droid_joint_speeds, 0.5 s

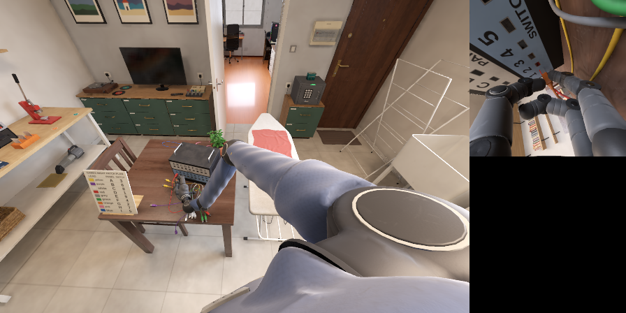R joints 65 12 -146 67 52 -67 -47, 953 -101 813, 99 -3 -14, -9 55 -83, 0, tips 0 -15 168, 15 10 177, -15 -25 119. Torso joints 911. Base. Camera 128 -49 1731, 61 -39 -69, -54 -84 0

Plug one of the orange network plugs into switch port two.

[-0.06, 0.00, 0.06, -0.07, 0.12, 0.02, -0.10, 1.00, 0.000, 0.000, 0.000, 0.000, 0.000, 0.000, 0.000, 0.000, 0.000, 0.001, 0.000, 0.000, 0.000]
